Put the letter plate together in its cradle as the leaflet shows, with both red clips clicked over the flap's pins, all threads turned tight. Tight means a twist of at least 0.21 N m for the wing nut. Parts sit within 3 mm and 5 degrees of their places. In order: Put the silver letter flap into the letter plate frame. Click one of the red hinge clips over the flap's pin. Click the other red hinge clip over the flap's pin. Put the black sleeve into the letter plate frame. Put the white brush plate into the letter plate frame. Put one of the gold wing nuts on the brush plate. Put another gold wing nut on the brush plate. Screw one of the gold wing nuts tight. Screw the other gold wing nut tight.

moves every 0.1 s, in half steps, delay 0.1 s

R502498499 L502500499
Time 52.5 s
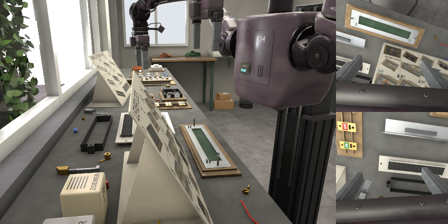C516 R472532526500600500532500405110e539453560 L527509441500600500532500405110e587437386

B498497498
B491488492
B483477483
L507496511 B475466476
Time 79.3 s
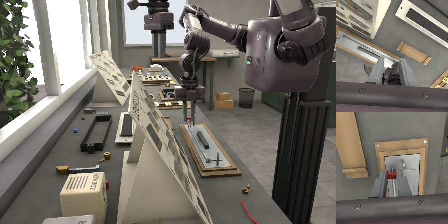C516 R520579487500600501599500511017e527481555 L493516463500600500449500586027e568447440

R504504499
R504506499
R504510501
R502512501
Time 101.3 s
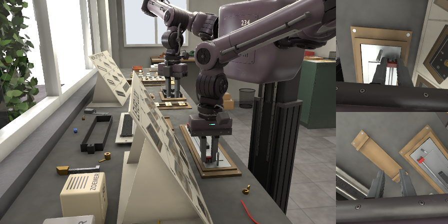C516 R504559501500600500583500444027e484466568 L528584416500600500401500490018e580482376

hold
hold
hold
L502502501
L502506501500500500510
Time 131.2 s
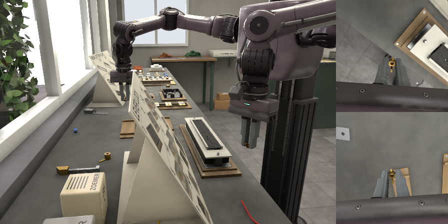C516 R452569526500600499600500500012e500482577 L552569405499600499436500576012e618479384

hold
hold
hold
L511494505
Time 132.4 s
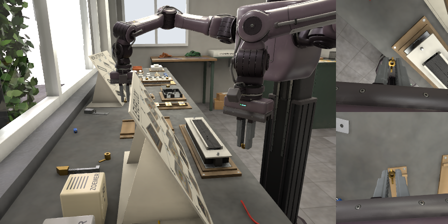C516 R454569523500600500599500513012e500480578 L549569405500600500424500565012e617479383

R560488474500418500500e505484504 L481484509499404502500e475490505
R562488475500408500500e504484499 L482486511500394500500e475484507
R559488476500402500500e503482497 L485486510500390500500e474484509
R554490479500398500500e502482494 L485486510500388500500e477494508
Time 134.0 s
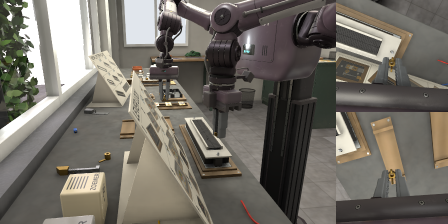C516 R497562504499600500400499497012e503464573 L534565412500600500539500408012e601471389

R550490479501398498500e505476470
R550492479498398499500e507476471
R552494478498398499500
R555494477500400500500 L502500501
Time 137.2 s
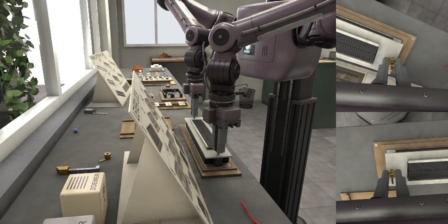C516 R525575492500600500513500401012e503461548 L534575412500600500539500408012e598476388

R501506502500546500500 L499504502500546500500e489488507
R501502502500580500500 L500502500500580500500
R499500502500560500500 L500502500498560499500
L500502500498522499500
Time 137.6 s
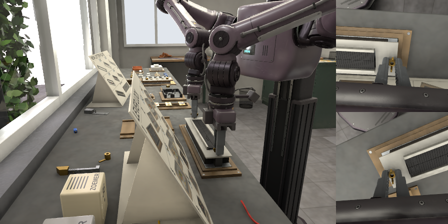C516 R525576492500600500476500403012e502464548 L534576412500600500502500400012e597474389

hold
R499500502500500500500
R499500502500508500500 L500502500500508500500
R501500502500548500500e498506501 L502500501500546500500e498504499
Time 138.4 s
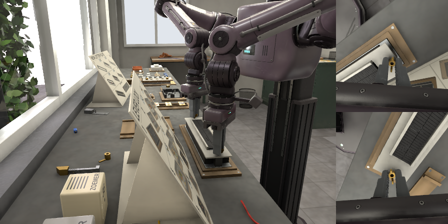C516 R525576492500600500419500442012e500468550 L534576412500600500438500422012e597473390

R501500502500612500500e494518507 L502500501500608500500e496508499
R501500502500612500500 L502500501500608500500
R501500502500612500500 L502500501500610500500
R501500502500612500500 L502500501498610499500e494506500
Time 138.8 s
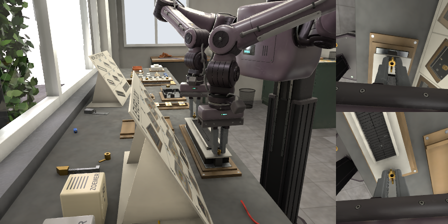C516 R525576492500600500403500523012e498472551 L534576412500600501400500493012e597474389

R501500502500610500500 L502500501498608501500
R501500502500610500500e495516503 L502500501500608500500e498504499
R501500502500612500500 L502500501500610500500
R501500502500612500500 L502500501500610500500
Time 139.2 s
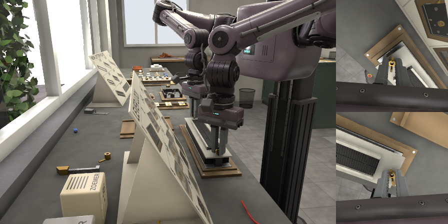C516 R525576492500600500452500588012e497477553 L534576412500600500428500569012e597474389

R501500502500612500500e497516503 L502500501500610500500e496506501
R501500502501612498500e503490497 L502500501500608500500
R501500502501612498500 L502500501500608500500e496508499
R501500502500610500500 L502500501500608500500
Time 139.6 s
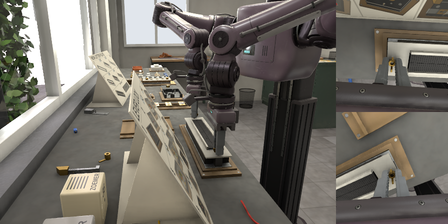C516 R525577492500600500535500594012e497478553 L534576412500600500503500600012e597474390

R501500502500612500500e498510499 L502500501500610500500
R501500502500612500500e502492494 L502500501500610500500e496504501
R501500504500612500500 L502500501500608500500
R501500504500612500500e498510501 L502500501500608500500e495506503
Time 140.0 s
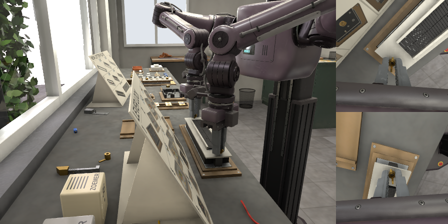C516 R525577492500600499594500535012e496479553 L534576412500600500576500566012e597474390

R501500502501612498500e502492494 L502500501498610499500e496506501
R501500502501610498500e504490493 L502500501498610499500
R501500502500604500526 L502500501500602500526
R501500502500564500500 L502500501500562500500
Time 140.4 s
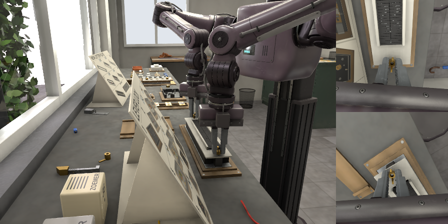C516 R525577492500600500589500454012e497478553 L534576412500600500599500489012e597474390

R501500502501522498500 L502500501500522500500
hold
R501500502500500500500
hold
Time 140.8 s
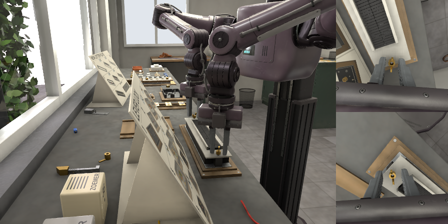C516 R525577492500600500578499438038e496480554 L534577412500600500595500470030e597473390

R502498501
hold
R502498501500492500500 L501498502500492500500
R501498502500450500500 L501498502498450499500
R501498502499406502500e504482493 L502498501498406499500
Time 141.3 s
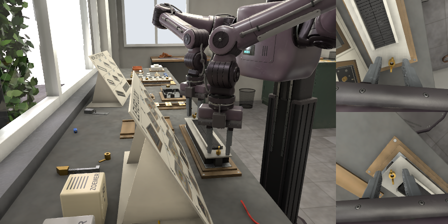C516 R525577492500600500580500440038e496480553 L534577412500600500596500473038e597473390

R502500501499388502500 L502498501499388502500
R502498501500384500500e504482493 L502498501499384502500
R502498501500384500500 L501500502500384500500
R501498502500384500500e507478492 L499500502500384500500e497516497
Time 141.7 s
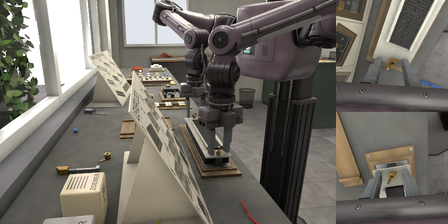C516 R525577492500600500599500514038e497476552 L535576412500600500587500549038e598477388

R501500502500384500500 L501498502500384500500
R500500500500384500500e507478492 L501498502499384502500
R502498501500384500500 L502498501500384500500
R501498502500384500500e509478492 L501498502500384500500e496504501
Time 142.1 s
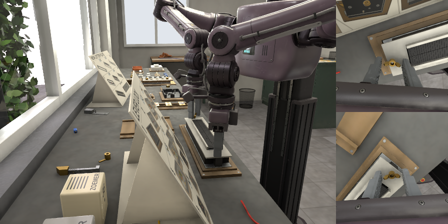C516 R525577492500600500552500585038e499471551 L534577412500600500517500599038e599481387

R501498502500384500500 L501498502498384499500e493492504
R501500502498384499500 L501498502498384499500
R501500502498384499500e509478490 L501498502500384500500e497500503
R501498502500384500500 L501500502500384500500e498494501
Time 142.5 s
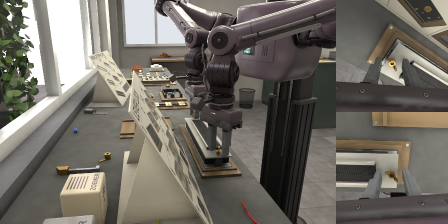C516 R525577492500600500467500594038e501466549 L534576412500600500435500576038e599482387

R501498502500384500500 L502498501500384500500
R502500501500384500500 L502498501500384500500e496504501
R502498501498384501500 L501498502500384500500e495494503
R501498502498384499500 L501500502498384499500
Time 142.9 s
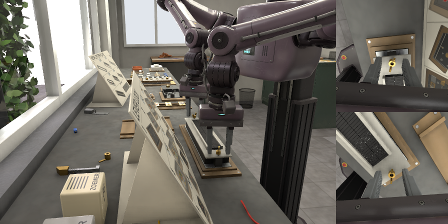C516 R526577492500600500406500534038e503461546 L534576412500600500400500497038e599482387

R501500502500384500500e506494495 L501498502498384499500e494500500
R499500502500384500500 L501498502500384500500e495496503
R499498502500384500500e501500498 L501498502500384500500
R502498501500384500500e495508503 L501498502500384500500e496500501
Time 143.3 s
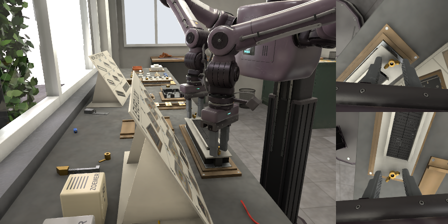C516 R525577492500600500414500448038e505458545 L534577412500600500439500421038e599482387

R502500501500384500500 L502500501500384500500
R499498502500384500500 L501498502500384500500e498508499
R501498502500384500500 L502498501500384500500
R503500503498392499469 L502498501498392499469
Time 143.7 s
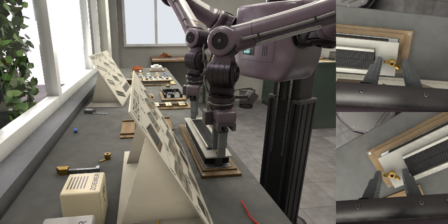C516 R525577492500600500486500401038e506456544 L534577412500600500523500403038e599483387

R501500502500434500500 L501500502498432499500
R499500502500478500500
hold
hold
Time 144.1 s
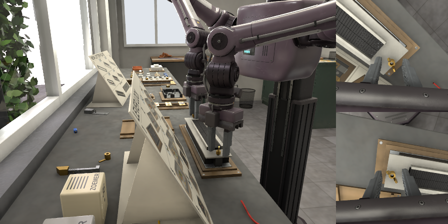C516 R525577492500600500537500407030e508454542 L534577412501600500568499427032e599485386

R501498502
hold
hold
R501498502500500500495 L502498501500500500495
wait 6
R501498502500548500500 L501498502500548500500e495488503
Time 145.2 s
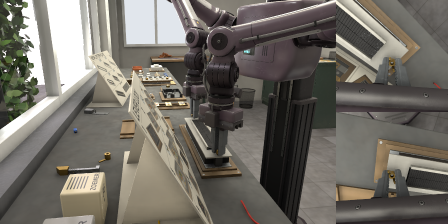C516 R525577492500600500536500407011e508454542 L534577412500600500568500427011e599485386

R501498502500598500500 L501498502500598500500
R501498502500616500500e484522512 L502498501500616500500
R501498502500616500500 L502498501500616500500
R501498502500616500500 L502498501500616500500e491478508
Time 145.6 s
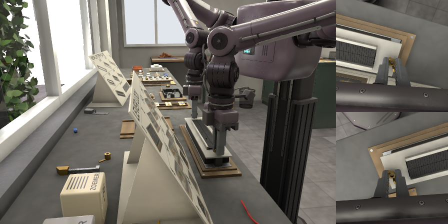C516 R525577492500600500479500402011e506457544 L534577412500600500516500401011e599483387

R501498502500616500500 L502498501500616500500
R501498502500616500500 L502498501500616500500
R501498502500616500500e489520507 L502498501500616500500e492482506
R501498502500616500500 L502498501499616502500
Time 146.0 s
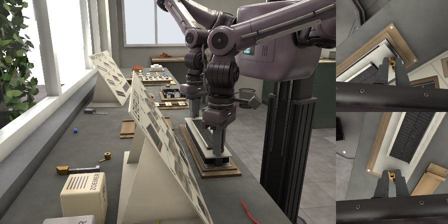C516 R525577492500600500411500454011e502463547 L534577412500600500434501425011e598479388

R501498502500616500500 L502498501499616502500
R503498505500616500500 L502498501500616500500
R501498504500616500500e491520508 L502498501498616499500
R501498502501616498500 L502498501498616501500e492492506
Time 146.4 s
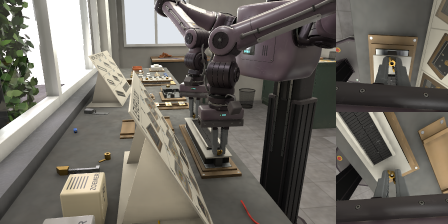C516 R525577492500600500408500540011e500468550 L534577412500600501400500503011e597475389

R501498502501616498500 L502498501500618500500e498504499
R503498503500616500500 L500498500500618500500
R503498503500616500500 L500498500500616500500e495498503
R501498502500618500500 L502498501500616500500e498504499
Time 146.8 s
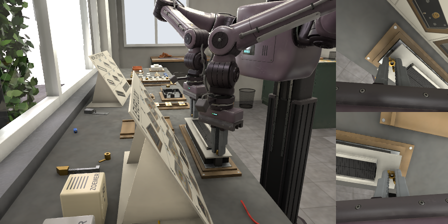C516 R525577492500600500473500596011e498473551 L534577412500600500440500580011e597474390

R501498502500618500500 L502498501500616500500
R501498502500616500500e494516505 L502498501500616500500e496506501
R501498502500616500500 L502498501500616500500
R501498502500616500500 L502498501500616500500e496504501
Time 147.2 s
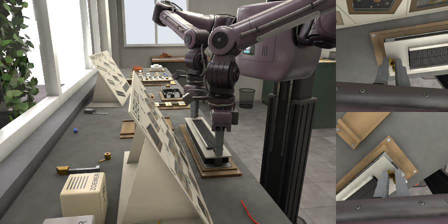C516 R525577492500600500558500582011e497477552 L534577412500600500523500597011e597474389

R501498502500616500500e497510503 L501498502500616500500
R501498502500616500500e502492499 L501498502500616500500e496502499
R501498502500616500500 L501498502500618500500e496506499
R499498502500616500500 L501498502500616500500
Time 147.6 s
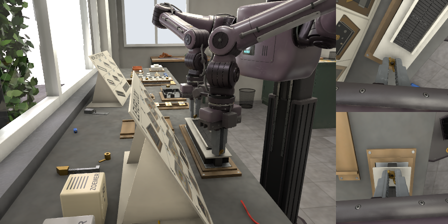C516 R526577492500600500600500507011e496479553 L534577412500600500590500544011e597474389

R499498502498608499527e499516504 L501498502500608500527
R501498502500568500500 L501498502500568500500
R501498502500524500500 L502498501500524500500
hold
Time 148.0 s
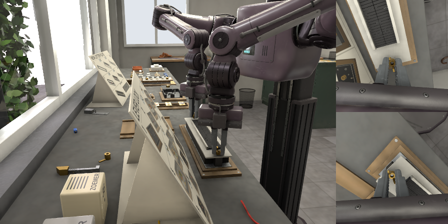C516 R525577492500600500579500439011e496481553 L534577412500600500596500472011e597473390

hold
hold
hold
hold
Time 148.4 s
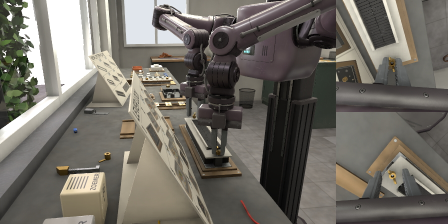C516 R525577492500600500578500438038e496481554 L534577412500600500596500471018e597473390

R502500501 L501498502
hold
R502500501500492500500 L501498502500492500500
R502498501500452500500 L501498502500452500500
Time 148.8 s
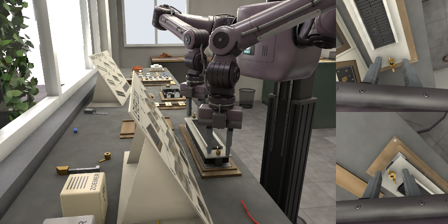C516 R525577492500600500578500438038e496481553 L534577412500600500596500471038e597473390

R501498502500408500500e503484497 L501498502500408500500
R501498502500388500500 L502500501500388500500
R501498502500384500500 L502498501500384500500
R502498501500384500500e504480493 L501498502500384500500e497516497
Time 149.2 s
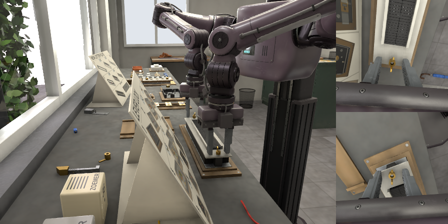C516 R525577492500600500600500491038e497479553 L534577412500600500596500528038e598476389

R501500502500384500500 L501498502500384500500
R501498502498382499500e508476494 L501498502500382500500
R501498502500384500500 L504500501500384500500
R502498501499384502500 L502498501498384499500
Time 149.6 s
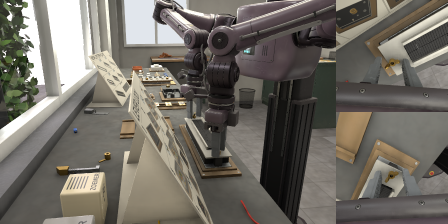C516 R525577492500600500569500572038e498474552 L534577412500600500538500592038e598480387

R502500501500384500500e507482492 L501500502500384500500e494508498
R501500502500384500500 L501500502500384500500e495494503
R501498502498384499500 L501498502498384499500
R501498502500384500500e509478492 L501498502498384499500e496502501
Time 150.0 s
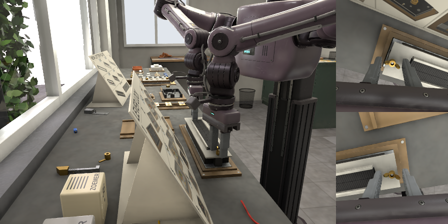C516 R525577492500600500488500599038e499469550 L534577412500600500453500588038e599482387

R499498502500384500500 L502498501500384500500e495496503
R502500501500384500500 L502498501499384502500
R502500501498384499500 L501498502499384502500e498498501
R501498502498384499500 L501500502500384500500e493494504
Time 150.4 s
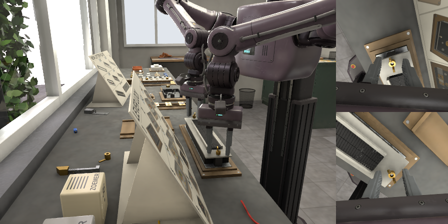C516 R525577492500600500416500554038e502464548 L534577412500600500402500519038e599483387

R501498502500384500500 L499496502500384500500
R501498502499384502500e516474482 L501498502500384500500e495502503
R502498501500384500500 L502500501500384500500e493496504
R501498502500384500500e502498499 L502498501500384500500
